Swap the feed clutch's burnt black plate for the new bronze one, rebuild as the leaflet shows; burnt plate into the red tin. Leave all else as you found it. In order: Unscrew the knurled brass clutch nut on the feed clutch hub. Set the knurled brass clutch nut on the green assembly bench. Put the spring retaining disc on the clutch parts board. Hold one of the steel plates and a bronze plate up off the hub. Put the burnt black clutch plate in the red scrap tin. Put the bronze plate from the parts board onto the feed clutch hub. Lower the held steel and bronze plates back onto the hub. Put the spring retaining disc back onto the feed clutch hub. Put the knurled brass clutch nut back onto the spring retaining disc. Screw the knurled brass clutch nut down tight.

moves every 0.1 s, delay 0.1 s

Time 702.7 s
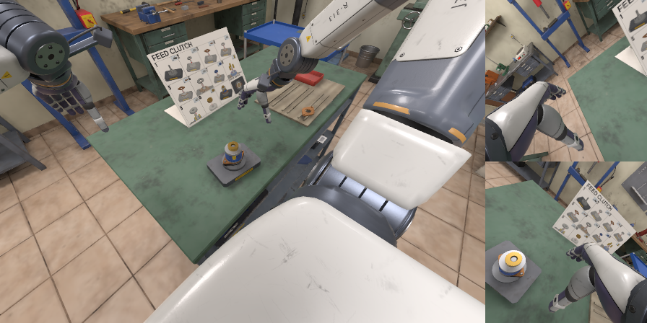C552 R510592377500600500425500566096t515488623i521606624m504606625r487607622l472604602e569486321 L408570344500600500575500434096t515512623i521394624m504394625r487393622l472396602e397532249

hold
B500497500
B500489500
B500478500
B500467500
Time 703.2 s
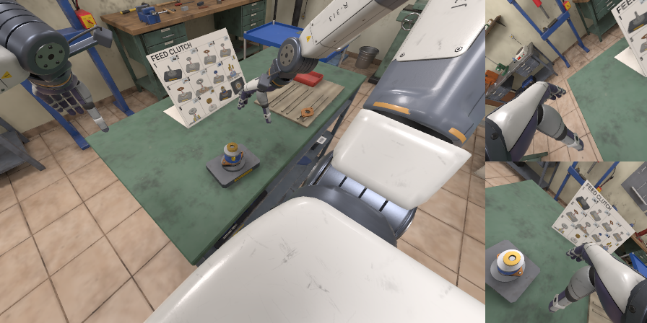C552 R510592378500600500425500566096t515488623i521606624m504606625r487607622l472604602e569486321 L409570344500600500575500434096t515512623i521394624m504394625r487393622l472396602e397532250

B500458500
B499449501
B499442501
B500438500
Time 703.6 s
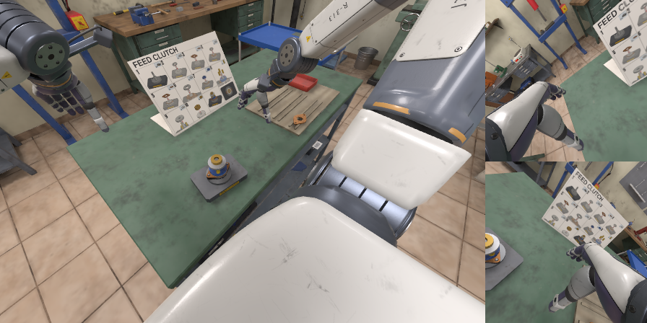C552 R510592377500600500425500566096t515488623i521606624m504606625r487607622l472604602e567486319 L408570344500600500575500434096t515512623i521394624m504394625r487393622l472396602e395532247

B500435500
B499433501
B499434501
B500437500
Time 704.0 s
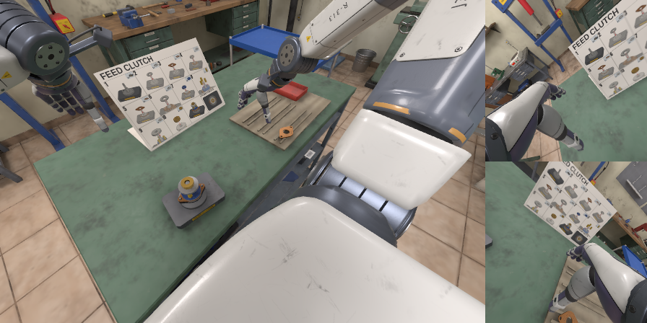C552 R510592377500600500425500566096t515488623i521606624m504606625r487607622l472604602e566486318 L408570344500600500575500434096t515512623i521394624m504394625r487393622l472396602e395532246

B500440500
B499446500
B499453501
B500462501
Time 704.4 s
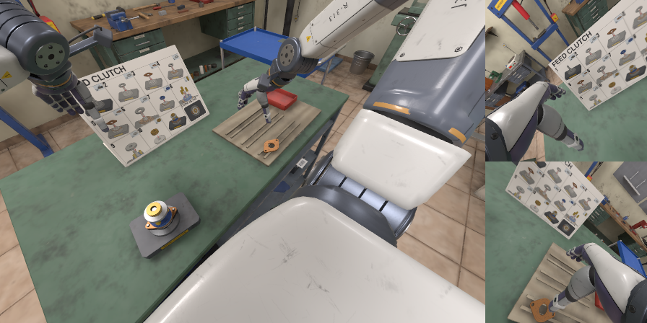C552 R510592377500600500425500566096t515488623i521606624m504606625r487607622l472604602e567486319 L408570344500600500575500434096t515512623i521394624m504394625r487393622l472396602e395532247

B500472500
B500482500
hold
hold
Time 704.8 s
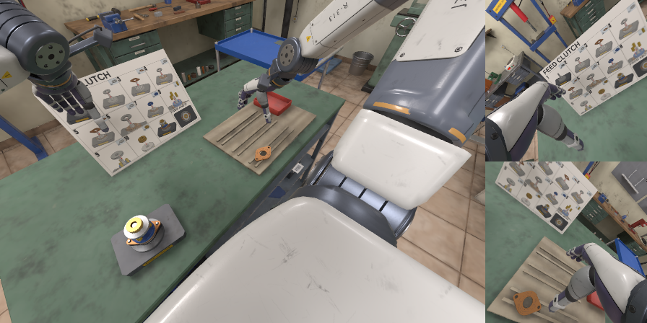C552 R510593377500600500425500566096t515488623i521606624m504606625r487607622l472604602e568486320 L408570343500600500575500434096t515512623i521394624m504394625r487393622l472396602e396532249

hold
hold
hold
hold
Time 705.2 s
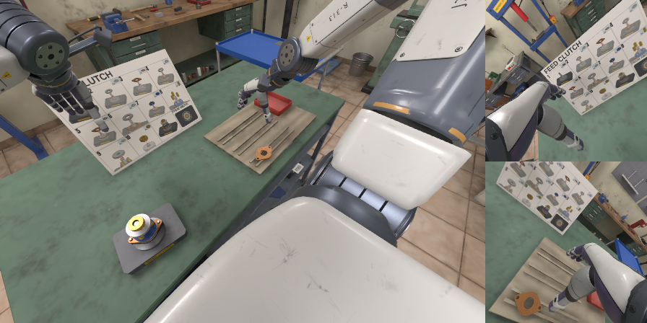C552 R510592377500600500425500566096t515488623i521606624m504606625r487607622l472604602e569486321 L408570344500600500575500434096t515512623i521394624m504394625r487393622l472396602e397532250

R500500501 B500500500
R498498500501501502500
R496494502502501504500
R494491505503502507500
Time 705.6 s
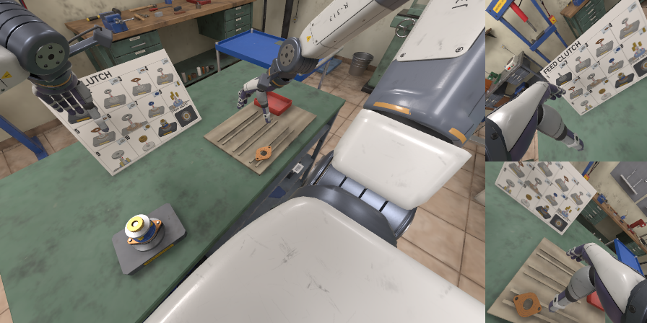C552 R509592378498600501425498567096t515488623i521606624m504606625r487607622l472604602e569486321 L408570344500600500575500434096t515512623i521394624m504394625r487393622l472396602e397532250

R493488509505504510500
R492485510506506513500
R492481512507508515500e525514495
R493479513507509515500e528518495
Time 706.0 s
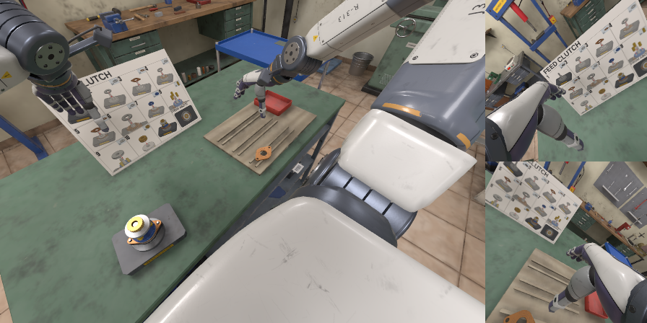C552 R506586381484598509431482570096t515488623i521606624m504606625r487607622l472604602e575489319 L408570344500600500575500434096t515512623i521394624m504394625r487393622l472396602e397532249

R496480514507511514500e529522496
R499481515507513514500e530525496
R503484515505515513500e529528497
R505488512503516511500e528532499
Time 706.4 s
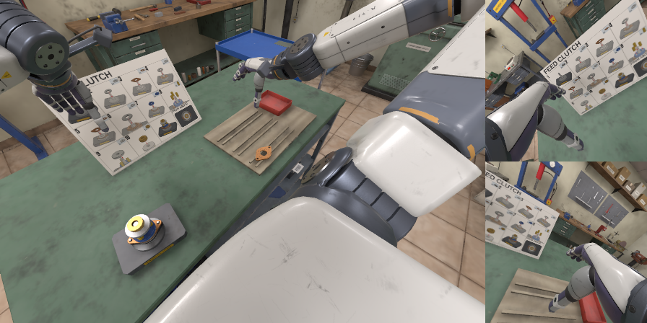C552 R504577389465591524452461579096t515488623i521606624m504606625r487607622l472604602e590500317 L408570344500600500575500434096t515512623i521394624m504394625r487393622l472396602e397532249

R506493508500515508500e526535501
R505499503497514504500e523537504
R504504500495511500500e520539506
R502506499494508496500e515541510
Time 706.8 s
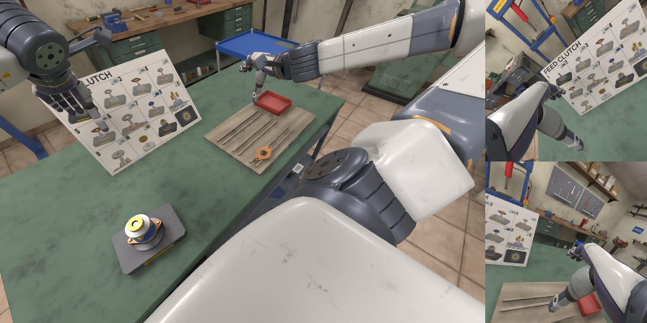C552 R506575391463589529470460587096t515488623i521606624m504606625r487607622l472604602e597511318 L408570344500600500575500434096t515512623i521394624m504394625r487393622l472396602e397532249

R500505499494505491500e510540514
R498505494493500488500e503539517
R495505488492495486500e500534517
R492504483491491486500e496531518
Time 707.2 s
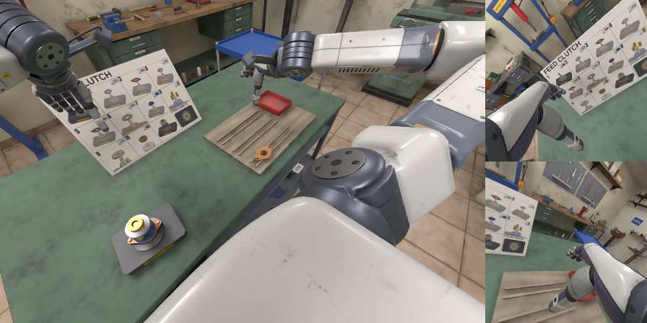C552 R506578389476595521470472591096t515488623i521606624m504606625r487607622l472604602e602527323 L408570344500600500575500434096t515512623i521394624m504394625r487393622l472396602e397532249

R490503479491489487500e494527518
R490501478492487488500e492523517
R491500478493486489500e491517515
R493499480494487491500e492513512
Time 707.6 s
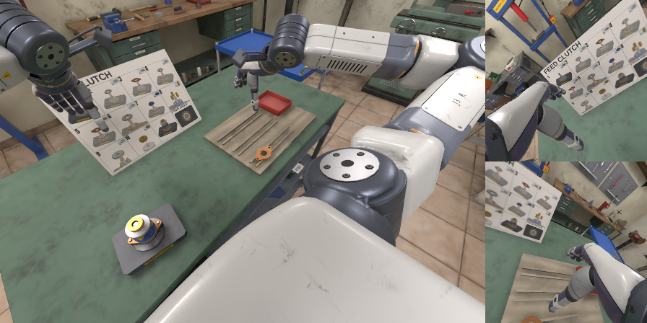C552 R503579380491599507452489587096t515488623i521606624m504606625r487607622l472604602e600539330 L408570344500600500575500434096t515512623i521394624m504394625r487393622l472396602e397532249

R495498484495489493500e492509510
R497498489497492495500e495507507
R498499494498495497500
hold
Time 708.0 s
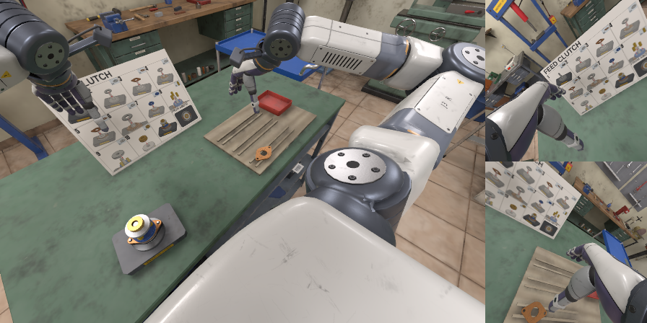C552 R501578374500600501440499580096t515488623i521606624m504606625r487607622l472604602e597543334 L408570344500600500575500434096t515512623i521394624m504394625r487393622l472396602e397532249

hold
R500500500
hold
Ri501500500r500489501l500498501
Ri502500500m501500500r500458494l502476507
Ri502500500m502500500r502437467l506446496
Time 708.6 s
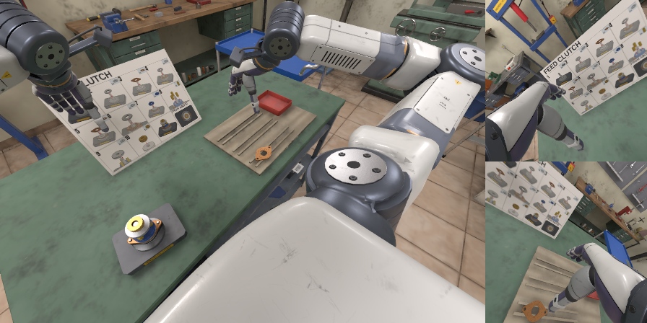C552 R501578373500600500439500579096t515488623i521606624m504606625r488604622l472604603e597543334 L408570344500600500575500434096t515512623i521394624m504394625r487393622l472396602e397532249

Rm502500500r503450448l507440468
Rl505463455
Rl501490465
Rl500500486
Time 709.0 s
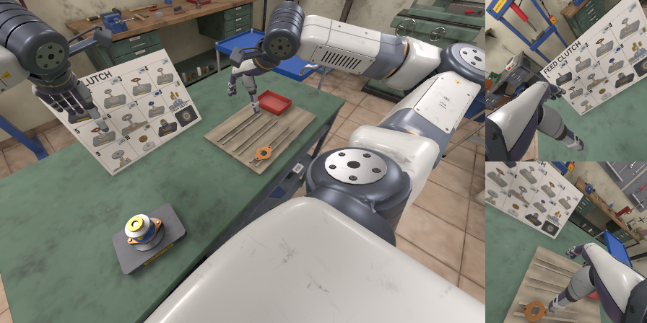C552 R501578373500600500439500579096t515488623i523606624m506606625r490539574l479538576e597543334 L408570344500600500575500434096t515512623i521394624m504394625r487393622l472396602e397532249

Rr500501495l500501494
hold
L502501500500500498500
L506503501501500496500
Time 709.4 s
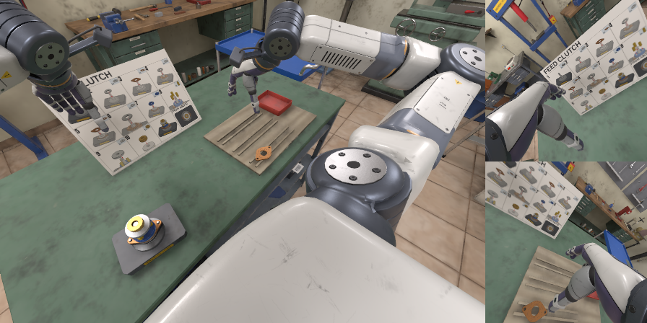C552 R501578373500600500439500579096t515488623i523606624m506606625r490540567l479539560e597543334 L408570344500600500575500434096t515512623i521394624m504394625r487393622l472396602e397532249

L509505502502501493500e498502499
L513507502503501489500e497501498
L518508502503500485500e496503496
L523509502504500482500e495506496
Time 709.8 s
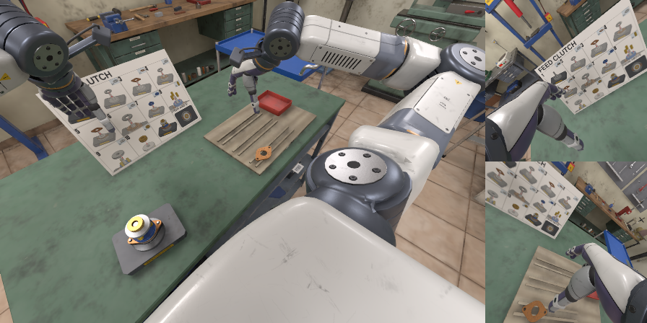C552 R501578373500600500439500579096t515488623i523606624m506606625r490540566l479539560e597543334 L412572344509600502574495433096t515512623i521394624m504394625r487393622l472396602e396533249

L527508503505500479500e494507495
L530506503505499476500e493506493
L533503502505498473500e493508494
L535499502505496470500e492509492
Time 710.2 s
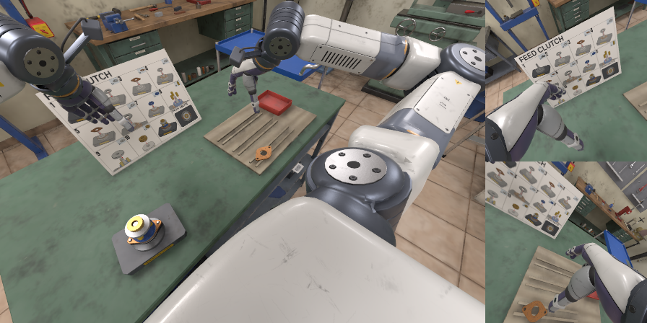C552 R501578373500600500439500579096t515488623i523606624m506606625r490540566l479539560e597543334 L424575346537593508571478433096t515512623i521394624m504394625r487393622l472396602e394535247

L537494501505495466500e492510493
L536488501504494463500e491510490
L534481501503492460500e491512490
L531475501502490457500e490514488
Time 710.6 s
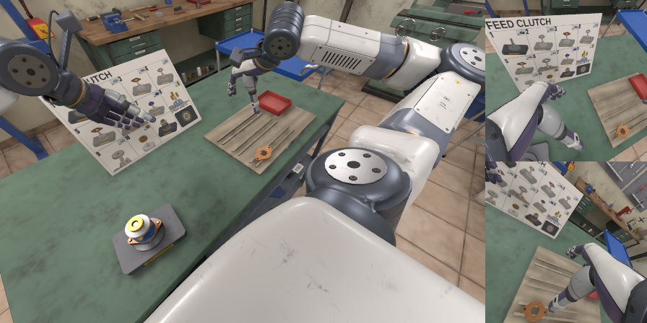C552 R501578373500600500439500579096t515488623i523606624m506606625r490540566l479539560e597543334 L440572347574566517559451435096t515512623i521394624m504394625r487393622l472396602e391539244

L524469502500487454500e490516488
L516464502498486452500e490514486
L506461504496484450500e490516485
Re500500500 L495460505494483448500e491516486
